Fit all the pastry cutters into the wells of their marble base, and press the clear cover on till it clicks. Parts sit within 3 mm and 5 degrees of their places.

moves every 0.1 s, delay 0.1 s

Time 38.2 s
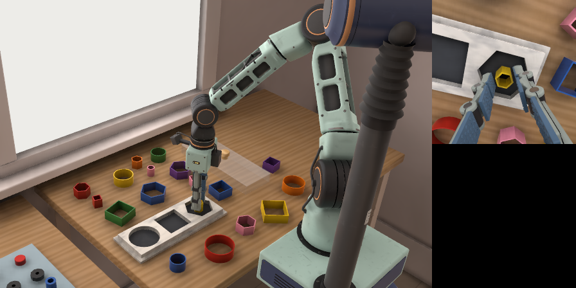C532 R503733546500600500526500596030e570605546

R500497501
R499488501
R495483506500501500516
R484486516
R474493527500501500500
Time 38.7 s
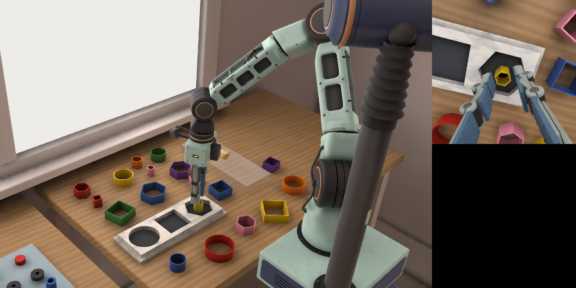C532 R501727548499600501527499596035e571604545

R468498533500502500500
R466500536500502500500
R465500537500502500500
R465501536500502500500e479530518
R466501535501502500500e478531516
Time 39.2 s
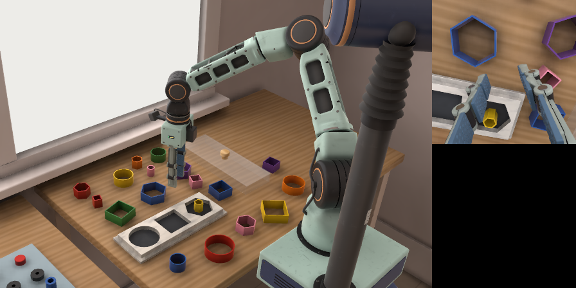C532 R484726567500600499530501595046e563615554

R466501536501503500500
R465500536e473530508
R465500535501502501500e473535508
R465500536501502501500e469535503
R467500535501502501500e464532497
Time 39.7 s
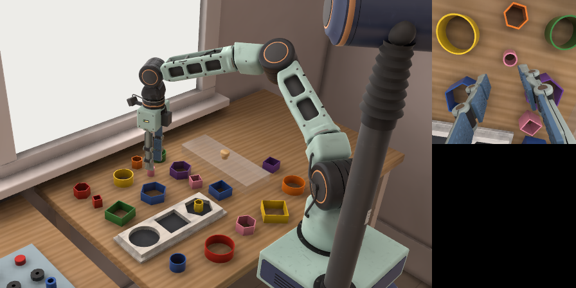C532 R466726586500600499534501594046e549633561

R470500530502502500500
R475500525
R482502517e479528494
R490503511501501501500e491523499
Re498511501
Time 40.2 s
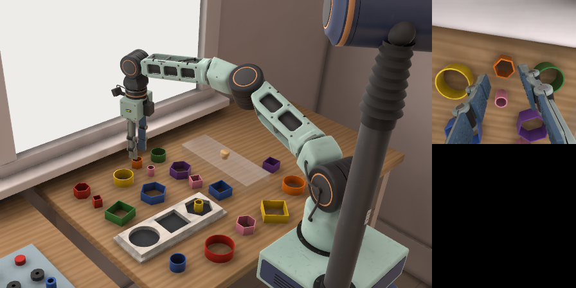C532 R453727599501600499536501593046e531651558

hold
hold
R500500501
R500504500
R499512499501499500500
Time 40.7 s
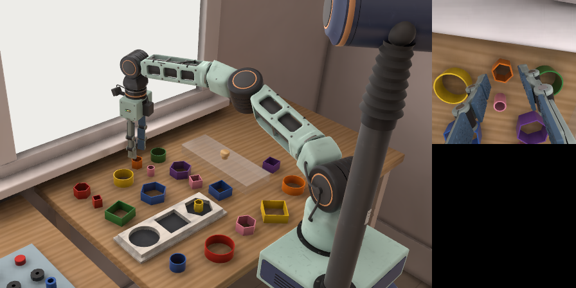C532 R453728600500600500537500593046e530653558

R499517499501498500500
R500517499500499500500
R500512500
hold
hold
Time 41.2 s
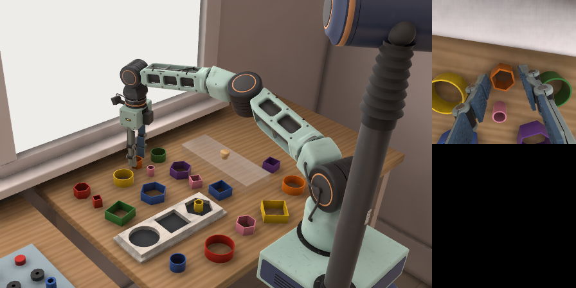C532 R453735600500600500536500593046e530656559

R500500499500500500482
hold
hold
hold
R500499500
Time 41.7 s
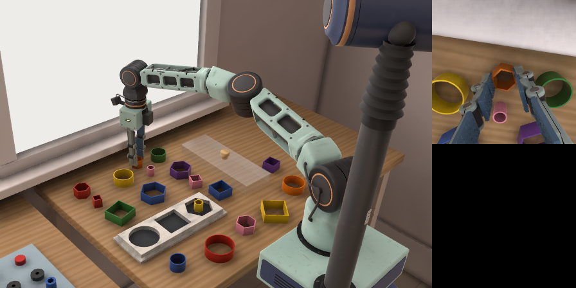C532 R453735600500600500536500593032e530657559

R500492500
R501482498500500500495
R509476491
R518475482500499500500
R527482474
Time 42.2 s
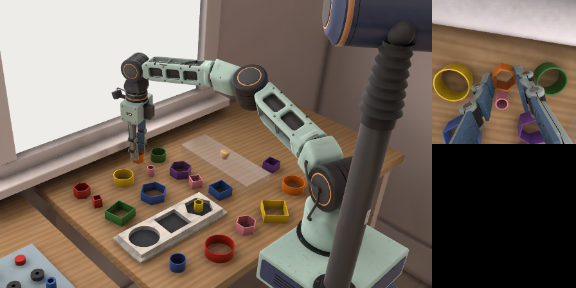C532 R455727597500600501536499593031e533652560

R532490467499498500500
R535496464
R536499464498498500500
R535500464
R535500464499498499500
